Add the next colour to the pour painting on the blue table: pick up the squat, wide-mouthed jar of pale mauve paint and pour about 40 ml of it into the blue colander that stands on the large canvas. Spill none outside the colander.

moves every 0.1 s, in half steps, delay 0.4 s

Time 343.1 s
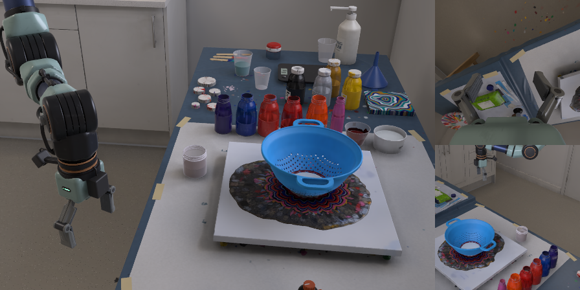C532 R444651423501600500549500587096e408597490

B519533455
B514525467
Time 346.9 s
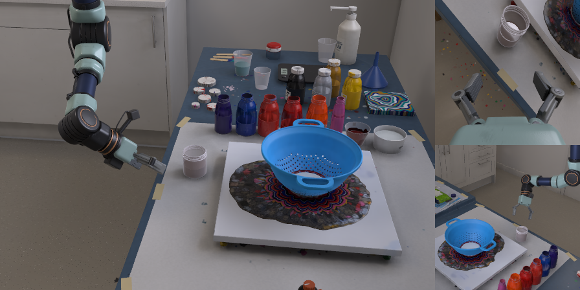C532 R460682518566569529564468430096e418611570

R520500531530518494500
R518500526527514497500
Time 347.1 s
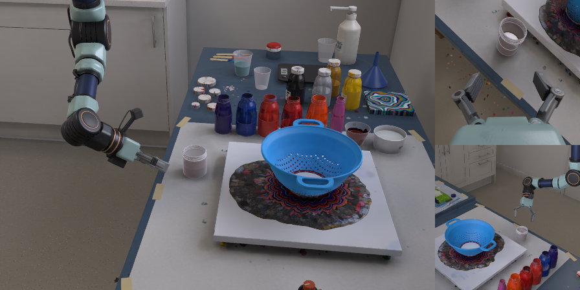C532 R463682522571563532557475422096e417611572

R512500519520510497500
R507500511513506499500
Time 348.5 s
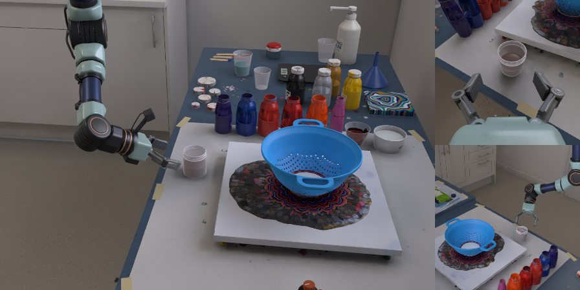C532 R473683531579550535541500409096e415611573

R535522515
R524516511
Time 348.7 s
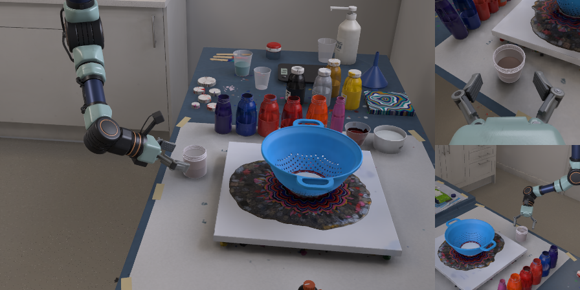C532 R479685532579550536541500409096e413611571

R514510507
hold
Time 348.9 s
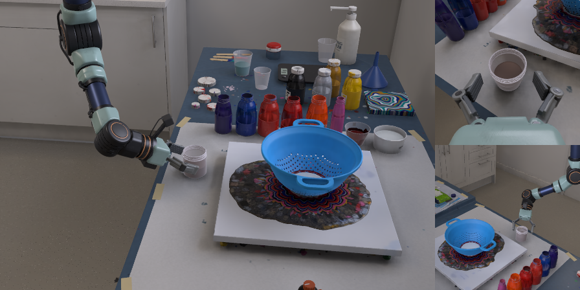C532 R484688534579550536542501409091e411612567

hold
hold
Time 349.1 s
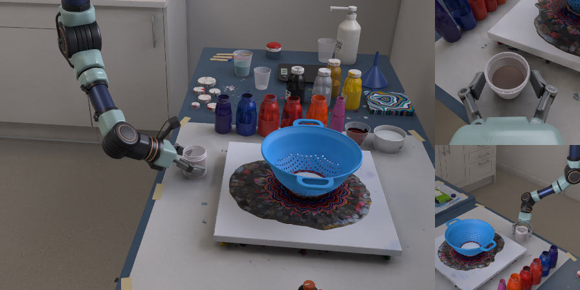C532 R488690535579550536541501409086e411612565

R500500500500500500466
hold
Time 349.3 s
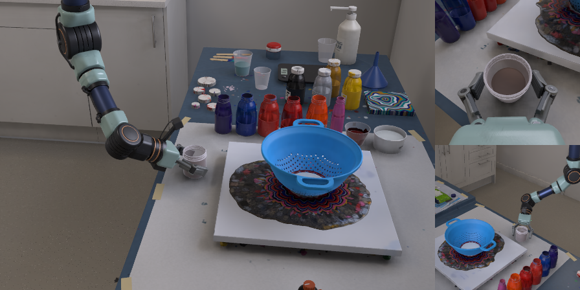C532 R489691536579550536541501409086e411612564

hold
hold
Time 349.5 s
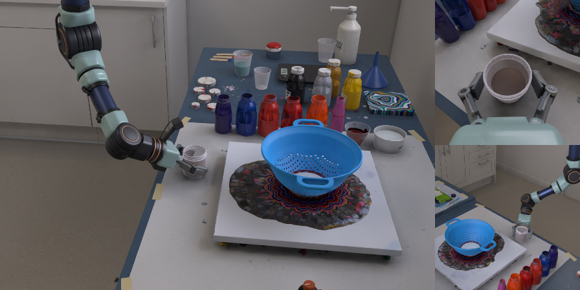C532 R489691536579550536541500409086e411612564

hold
hold
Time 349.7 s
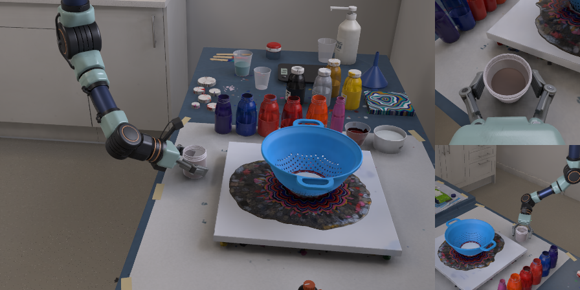C532 R489691536579550536541500409079e411612564

hold
hold
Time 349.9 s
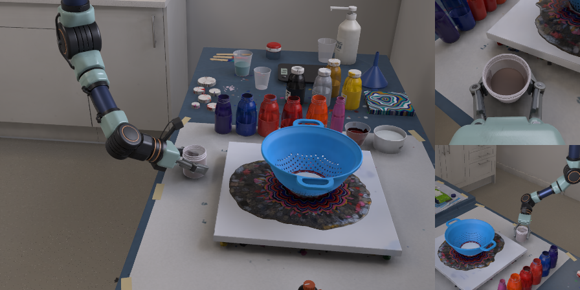C532 R489691536579550536541500409062e411612564

R500492500
R500480500
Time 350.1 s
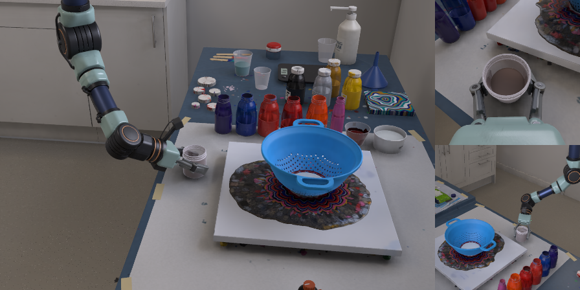C532 R489691536579550536541500409062e411612564

R500460500
R500440500
R503420499
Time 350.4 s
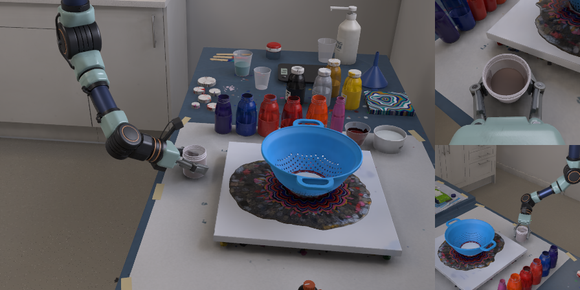C532 R489691536579550536541501409062e411612564

R508406496
R515400493
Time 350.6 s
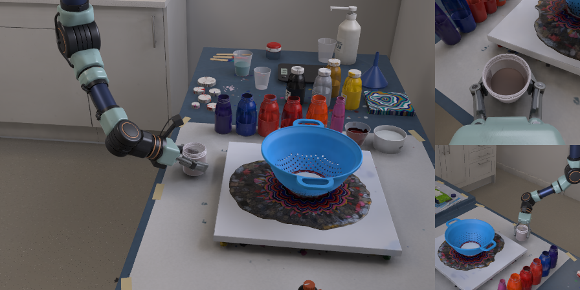C532 R489688536579551536541500409062e410612565

R524400488501500496500
R538406478
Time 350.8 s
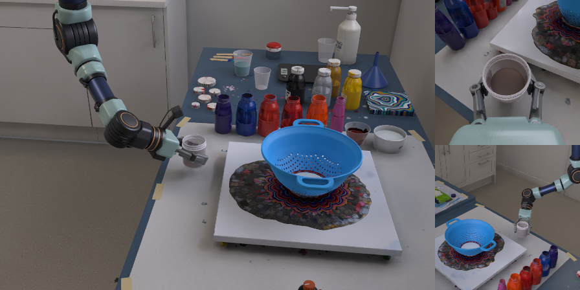C532 R489681536578551535541500409062e407611568

R553416466
R569434458
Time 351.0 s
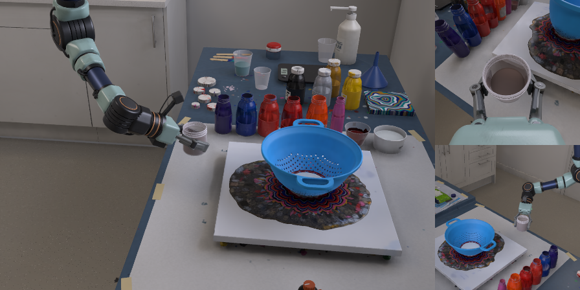C532 R490670535578551535541500409062e405610572

R580450451
R584468446
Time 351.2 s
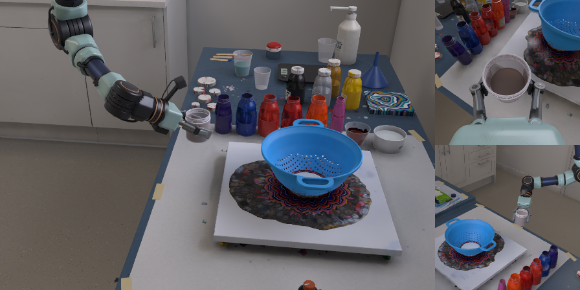C532 R493659534579551535541500409062e403609573

R587480443497500501500
R589490444495500509500
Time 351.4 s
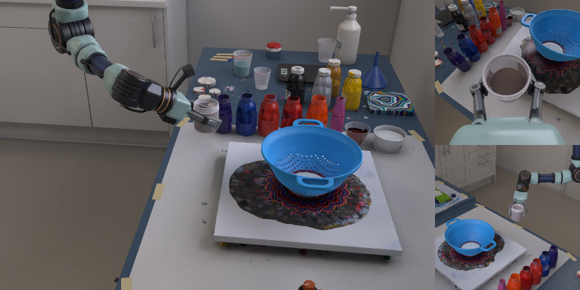C532 R499650530579550535541500409062e405610569

R587498445491502518500
R582504447488502527500
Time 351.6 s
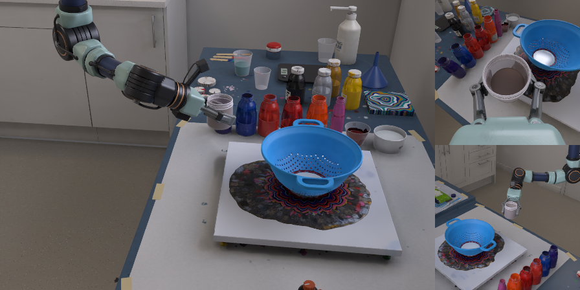C532 R508646524579550536541500409062e409612562

R573508453484500532500
R566512454483500534500
